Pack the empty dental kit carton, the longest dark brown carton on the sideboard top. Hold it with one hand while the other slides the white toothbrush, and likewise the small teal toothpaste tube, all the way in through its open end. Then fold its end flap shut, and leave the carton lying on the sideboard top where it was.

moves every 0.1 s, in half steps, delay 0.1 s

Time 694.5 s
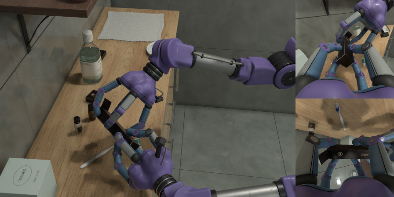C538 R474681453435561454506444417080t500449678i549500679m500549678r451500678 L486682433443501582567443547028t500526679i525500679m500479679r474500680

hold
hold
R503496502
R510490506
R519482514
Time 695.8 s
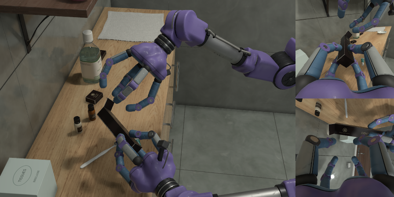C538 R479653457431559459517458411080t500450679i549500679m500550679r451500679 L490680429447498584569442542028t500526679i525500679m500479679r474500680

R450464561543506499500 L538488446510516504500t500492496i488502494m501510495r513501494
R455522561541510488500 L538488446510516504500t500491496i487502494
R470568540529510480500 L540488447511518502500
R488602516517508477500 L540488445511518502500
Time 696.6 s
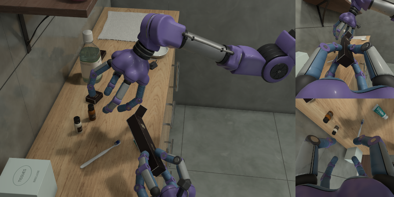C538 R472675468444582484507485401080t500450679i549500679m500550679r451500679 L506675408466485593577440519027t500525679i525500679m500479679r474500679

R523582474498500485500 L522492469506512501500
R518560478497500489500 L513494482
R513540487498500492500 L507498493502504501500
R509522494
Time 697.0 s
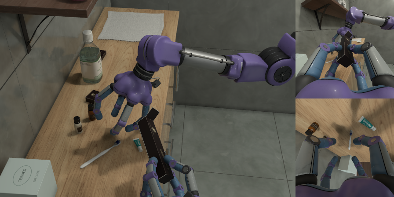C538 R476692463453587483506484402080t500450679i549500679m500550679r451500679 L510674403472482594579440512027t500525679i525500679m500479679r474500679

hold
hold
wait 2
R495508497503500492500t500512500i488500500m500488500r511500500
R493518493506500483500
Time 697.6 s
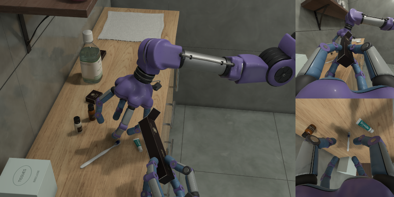C538 R477693462455587483506483402080t500450679i549500679m500550679r451500679 L511674403473481594579440511027t500525679i525500679m500479679r474500679

R488526490508502476500t500512500i487500500m500487500r512500500 L498500499
R488530490509502475500t500511500i488500500m500488500r512500500
R486530489510502473500t500503499i495500498m500495498r505500498
R488530490510502476500t500502500i497500500m500497500r502500500
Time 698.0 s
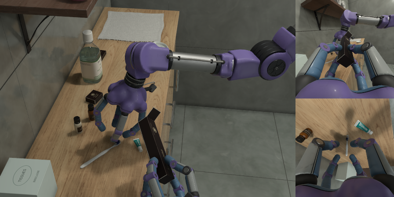C538 R475700461470595488502488401047t500467679i533500679m500534679r466500679 L510674403473481594579440511027t500525679i525500679m500479679r474500679

R491528492510502480500t500504499i494500498m500494498r505500498
R493532493507502485500t500513495i483500493m500482493r517500493
R493530496505502489500t500501500i499500500m500499500r501500500
R497528498503502492500t500504498i493500497m500493497r507500498
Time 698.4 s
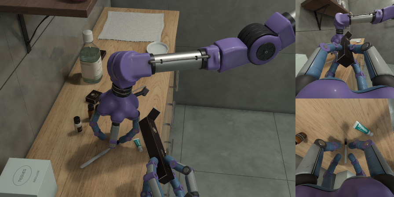C538 R473706459483598494500494400028t500475676i523500675m500523675r476500675 L510674402473481594579440511027t500525679i525500679m500479679r474500679

R500522500t500494503i507500504m500507504r492500504 Lm500509496r513502494
R502514501t500502499i497500499m500496499r503500499
R500506500t500507498i490500496m500490496r509500496
Rt500498502i505500502m500505502r497500502
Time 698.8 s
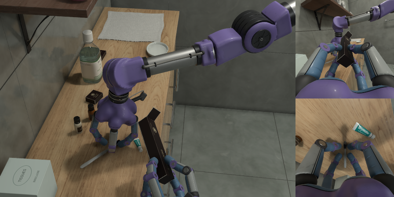C538 R474710459486599495499495400034t500472677i525500677m500525677r473500677 L510674402473481594579440511027t500525679i525500679m500479679r474500679

Rt500495503
Ri510500504m500510504
R500502500
hold
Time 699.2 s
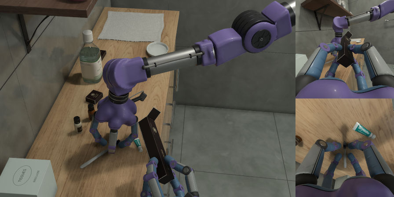C538 R473710459485599495499495400038t500471679i528500678m500529678r471500678 L510674402473481594579440511027t500525679i525500679m500479679r474500679

R500504500
R500506500
R500500500i502500501
hold
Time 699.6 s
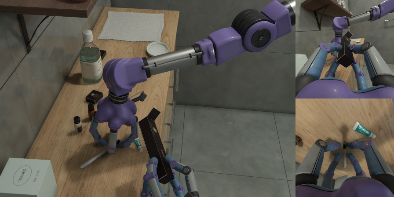C538 R473710459485599495499495400040t500470679i528500678m500529679r470500679 L510673402473481594579440511027t500525679i525500679m500479679r474500679

hold
hold
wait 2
R503502502500498500500t500506500i496500501m500495500r504500500
R504502505
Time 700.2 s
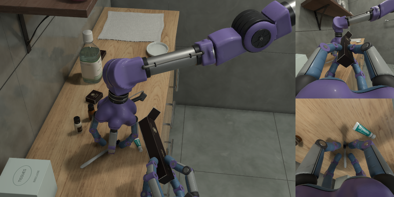C538 R473710459485599495499495400040t500470679i529500678m500529679r470500679 L510674402473481594579440511027t500525679i525500679m500479679r474500679

R503502507t500506500i496500500m500495500r505500500
R502504508t500506500i495500500m500495500r505500500
R503504507500498500500t500506500i495500500m500495500r505500500
R501502506t500506500i496499501m500495500r505500500
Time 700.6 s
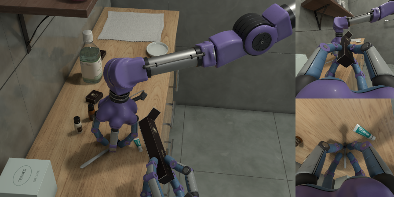C538 R474710460486599495500495400027t500478679i523501678m500524679r475500679 L510674402473481594579440511027t500525679i525500679m500479679r474500679

R501502503t500506500i496499501m500495500r505500500
Rt500501499i501499500m500495500r505500500
Rm500494500r505500500
Rm500494500r506500500
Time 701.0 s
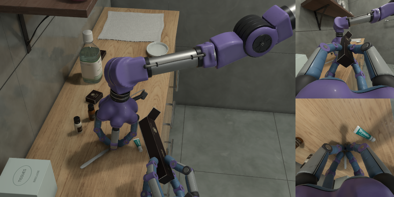C538 R474710461486599495501495400015t500482679i519502679m500517679r482500679 L510674402473481594579440511027t500525679i525500679m500479679r474500679

Rm500494500r506500500
Rm500494499r506500499
Rm500498499r506500499
Rr506500499
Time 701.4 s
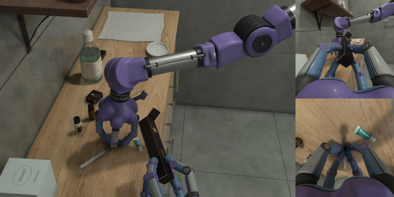C538 R474711461486599495501495400011t500481679i520501678m500512680r488500679 L510674402473481594579440511027t500525679i525500679m500479679r474500679

Rm499498499r504500499
Rt500506497i493499497m499489494r509500494
Rt500511494i485499492m499481489r516500489
Rt500514492i479499488m499476485r522501485
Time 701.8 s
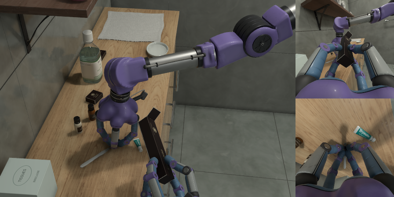C538 R474711461486599495501495400008t500483678i519501678m502510679r491498679 L510674402473481594579440511027t500525679i525500679m500479679r474500679

Ri482498489r520502486
R500494500t500509495i489498494m497485491r514503491
R500482500
R499466502
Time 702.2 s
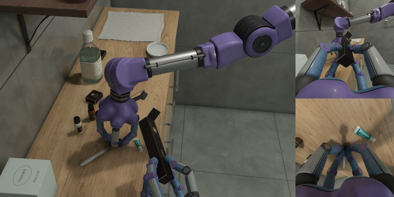C538 R474710461486599495501495400006t500484678i517502677m503509678r492497678 L510674402473481594579440511027t500525679i525500679m500479679r474500679

R496448502499500502500i490497494
R483434508497500508500i489497494m497484490r515504490
R462422519492500516500t500511494i486497492m497482488r517504488 Li488502495r513503494
R447418533489500526500t500512493i484497491m497480487r519504487 L500500504
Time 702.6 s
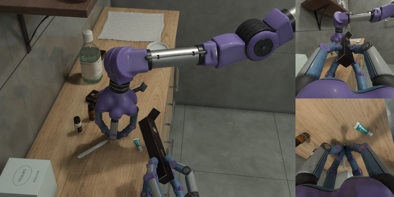C538 R472698462481598493501494400006t500484678i517502677m503509678r492497678 L510674402473481594579440511027t500525679i525500679m500479679r474500679

R438414546486498534500t500513493m496479486r520504486 L499500513
R441416557486494538500t500511494i486497492m496481488r518504488 L496500528
R445418569486490541500t500513493i484497491m496479486r520504486 L494500543
R458426582488486545500i484496491 L492500559
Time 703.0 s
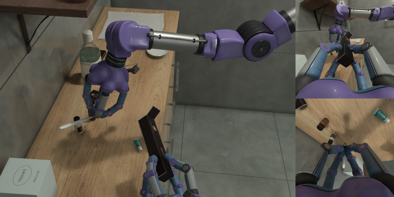C538 R459680471459590483506485401005t500484678i517502677m502509678r492497678 L510673406473481594579440511027t500526679i525500680m500479679r474500679

R473436596494480548500 L491500567
R495454606502472549500 L489500574
R519470613512464545500 L489500574
R543484612524458541500 L488498572
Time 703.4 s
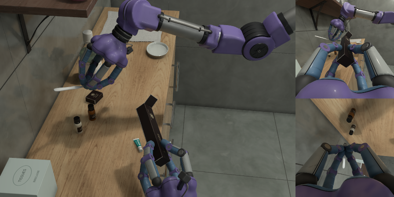C538 R454667491436572473528488405005t500484678i517502677m503509678r492497678 L508674421473481594579440511027t500526679i525500680m500479679r474500679

R563492606532454536500 L489498574
R582492591541448533500 L489500571
R594484576549442531500 L490502565
R595476552551442527500t500512493i484495491m495478485r521505486 L493500550t501490495m500508496r512502494
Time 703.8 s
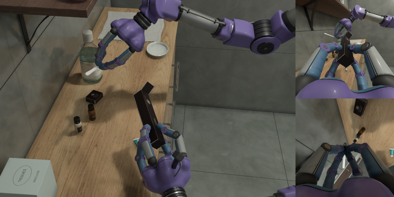C538 R468664511430563467557522421005t500484678i517502677m503509678r492497678 L505673436473481594579440511027t500526679i525500680m500479679r474500679

R585470530547448523500 L498500534
R565470513536458518500 L498500518
R543476503524472510500 L497500508
R523488500511484505500
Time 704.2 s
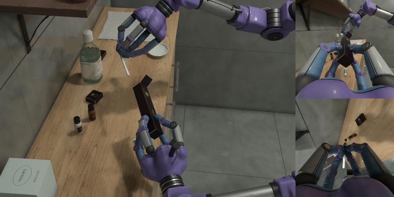C538 R484658517431562463572553454005t500484678i517501677m503509678r492497678 L504673442473481594579440511027t500525679i525500680m500479679r474500679

R507496500504492500500
R502500501t500508496i491495495m495484490r515506490
hold
hold
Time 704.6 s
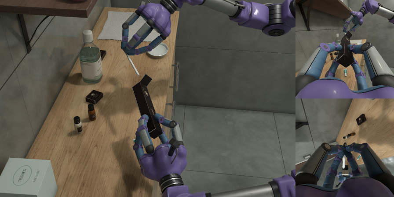C538 R485657517432563462574555460006t500483678i517501677m502509678r492497678 L504673442473481594579440511027t500525679i525500680m500479679r474500679

R504504493504504500500
R508506484510508504500
R515510472514512504500t500509495i490494495m494483489r516506489
R517510468517514503500t500508495i491494495m494484490r515506490
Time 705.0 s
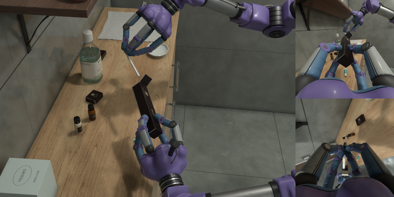C538 R486657515431563465572557460006t500483678i517501677m502509678r492497678 L504673442473481594579440511027t500525679i525500680m500479679r474500679

R517508466512512503500t500509495i490494495m494483489r516506489
R515508465508508503500t500511494i488495493m494481487r519506487
R512508462t500508496i491495495m494484490r515506490
R510508457
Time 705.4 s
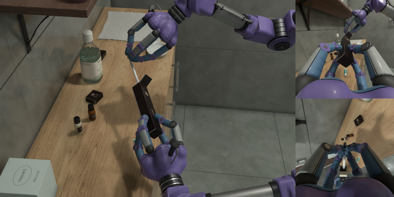C538 R490660508427564477567562460006t500483678i517501677m503509678r492497678 L504673442473481594579440511027t500525679i525500680m500479679r474500679

R512508451
R513510445499498497500i491494496
R513510442
R513510445
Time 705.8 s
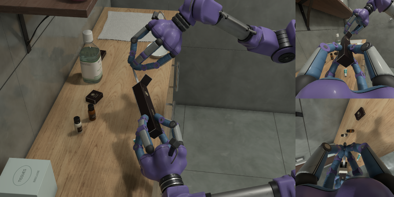C538 R493661497427565476568562460006t500483678i518501677m503509678r492497678 L504673442473481594579440511027t500525679i525500680m500479679r474500679

R512508458
R505506473
R501502487
hold
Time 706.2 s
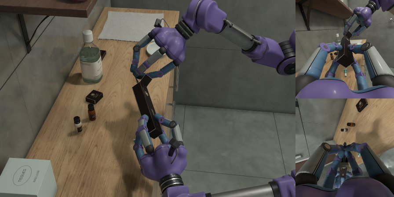C538 R494663490428565476568562460006t500483678i518501677m503509678r492497678 L504673442473481594579440511027t500525679i525500680m500479679r474500679

hold
hold
Ri491494495m500504501r496500501
hold
hold
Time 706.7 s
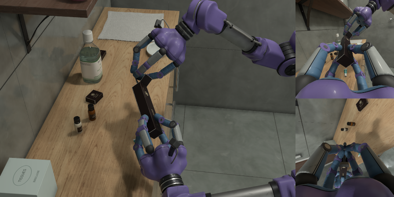C538 R495663489428565476568561460008t500483678i517501677m502511679r489498678 L504673442473481594579440511027t500525679i525500680m500479679r474500679

Rm500509504r491499504
Rm500509504r491499504
Rm500509504r491499504
Rm500510504r490500504
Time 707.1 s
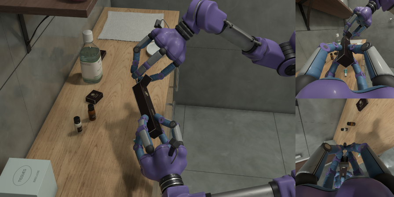C538 R495663489428565476568561460017t500484678i517501677m502520683r480497682 L504673442473481594579440511027t500525679i525500680m500479679r474500679

Rm500510503r490500503
Rm500510503r490500503
Rm500510503r490500503
Rm500510503r490500503
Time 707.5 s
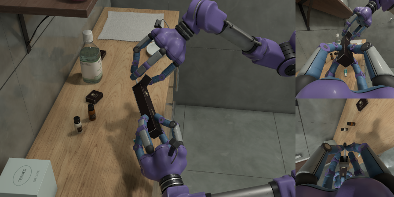C538 R495663489428565476568561460029t500484678i517501677m502532687r468497686 L504673442473481594579440511027t500525679i525500680m500479679r474500679

Lt501490495i487502494m500507497r511502495
hold
Rm498504500r496503500
Rm498504500r496503500
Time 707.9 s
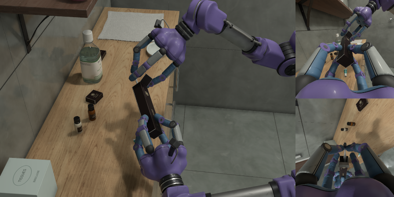C538 R495663489428565476568561460036t500484678i517501677m502539688r461497688 L504673442473481594579440511027t500525679i525500680m500478679r474500679

Rm498504500r496503500
Rm499504500r496501500
Rm500504499r496500499
Rm500504499r496500499
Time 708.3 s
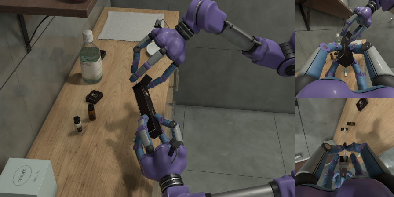C538 R495663489428565476568561460040t500484678i517501677m500543688r457500688 L504673442473481594579440511027t500525679i525500680m500478679r474500679

Rm500504499r496500499
hold
hold
hold
R504504490497498501500
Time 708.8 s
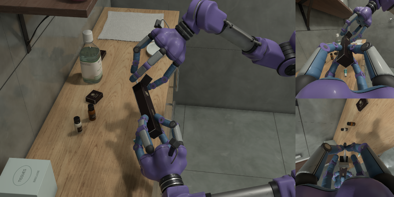C538 R495663489428565476568561460044t500484678i517501677m500548687r453500687 L504673442473481594579440511027t500525679i525500680m500478679r474500679

R507506478
R511508464498498499500
R513510454498498499500
R512510458
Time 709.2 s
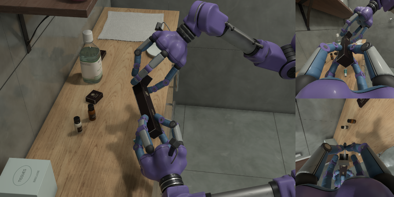C538 R496664484428565474569561460044t500484678i517501677m500548687r453500687 L504673442473481594579440511027t500525679i525500680m500478679r474500679

R509506470
R504502486500498500500
hold
R500500500
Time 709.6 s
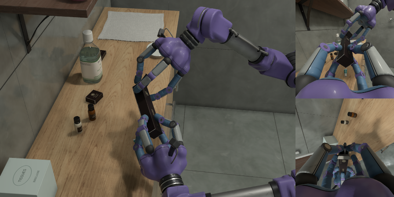C538 R498665479428565473569560461044t500484678i517501677m500548687r453500687 L504673442473481594579440511027t500525679i525500680m500478679r474500679

hold
hold
Rt500504498i495497498m500502500r498500500
Rt500499500i499500500m501500500r501500500
Rt500498500i502500500m500502500r498500500
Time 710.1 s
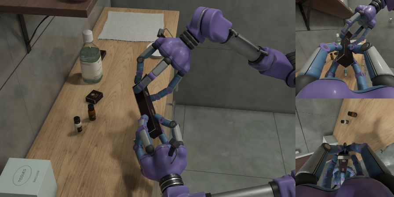C538 R498665478428565473569560461045t500484678i518502678m500548687r452500687 L504673442473481594579440511027t500525679i525500680m500478679r474500679

Rt500496500i504499500m500504499r496500499 Lt501491496m500508496
Rt500488500i511499500m500503497r496500497
Rt500480499i526498500m500505494r494500494
Rt500471500i531499501m500509494r490500494
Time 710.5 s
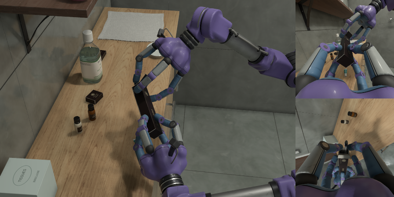C538 R498665479428565473569560461061t500471678i529501678m500551684r449500683 L504673442473481594579440511027t500525679i525500680m500479679r474500679

Rt500477501i523499501m500505496r495500496
Rm500501498r500500498
Rm500497498
Rm500497499
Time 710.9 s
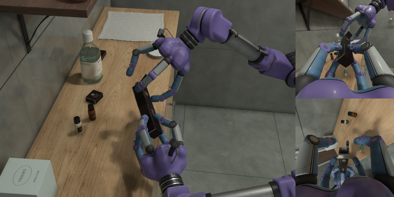C538 R498665479428565473569560461087t500448679i552500679m500554679r446500679 L504673442473481594579440511027t500525679i525500680m500479679r474500679

Rr502500500
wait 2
R501500503493502496500
R501500506484502492500
R502496508469502485500
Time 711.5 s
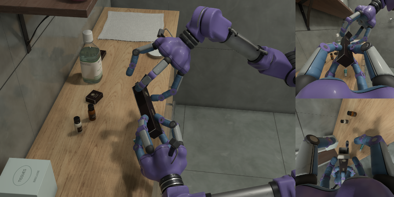C538 R498665479430565471570556457086t500448679i552500679m500553679r447500679 L504673442473481594579440511027t500525679i525500680m500479679r474500679

R504496512457504478500
R505494518448504470500
R507494519444504465500
R506492520445504460500 Lt501491495i486502493r510502495
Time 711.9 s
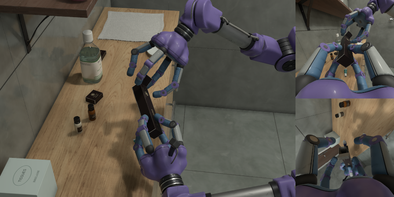C538 R499664481441564451576524440086t500448679i552500679m500553679r447500679 L504673442473481594579440511027t500525679i525500680m500479679r474500679

R505494518445504456500
R505494518448504455500
R505494515456502458500
R506498499471500470500
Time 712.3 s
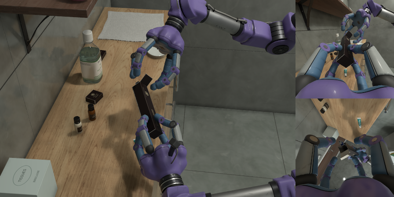C538 R501663484459558430574477437086t500448679i552500679m500553679r447500679 L504673442473481594579440511027t500525679i525500679m500479679r474500679

R507504478485500483500
R511506464
R512506462
R510504461
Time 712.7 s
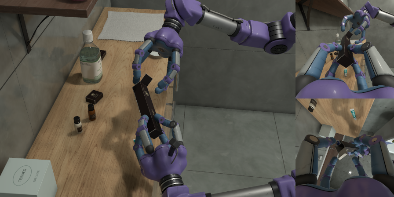C538 R503664478463556426572468439086t500448679i552500679m500553679r447500679 L504673442473481594579440511027t500525679i525500679m500479679r474500679

R508500465
R509498470
R509496475
R507496478
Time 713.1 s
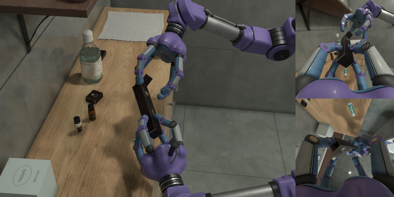C538 R505663471463556426572468439087t500447679i552500679m500553679r447500679 L504673442473481594579440511027t500525679i525500679m500479679r474500679

R506500480
R502502485
R501500491t500506499
Rt500508499
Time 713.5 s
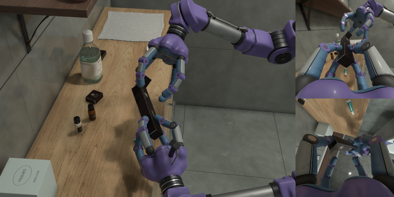C538 R506663469462557427572469438092t500442680i552500679m500553679r447500679 L504674441473481594579440511027t500526679i524500679m500479679r474500679

Rt500509498
Rt500510498
R501500498t500511498
R499498506t500511498
R497496512t500511498
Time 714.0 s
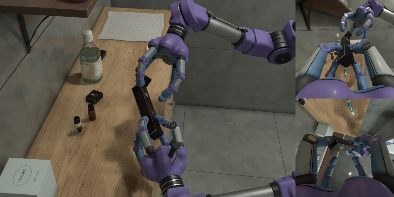C538 R506663470462557427572469438089t500444679i552500679m500553679r447500679 L504674441473481594579440511027t500525679i524500679m500479679r474500679

R500494514t500509498
R501496510
R501498506498498499500t500502500 L501500503
Rt500495501
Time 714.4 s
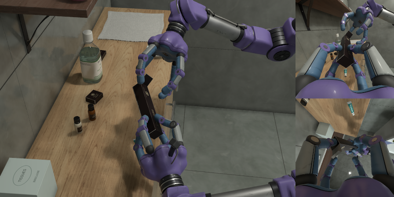C538 R505662472463557426572468439079t500454677i552500679m500553679r447500679 L504673442473481594579440511027t500525678i524500679m500479679r474500679

R499500502t500494501
Rt500495501
hold
hold
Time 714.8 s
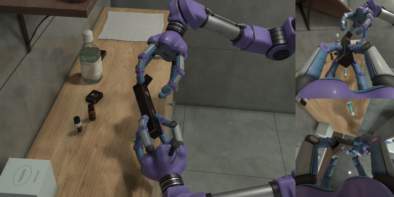C538 R505662472463556426572467439085t500448679i552500679m500553679r447500679 L504673442473481594579440511027t500525678i524500679m500479679r474500679

R501500498t500499500
R500500496
R503502492 Lt501491496i487503494m501509496r511501496
R502502489
R502502489
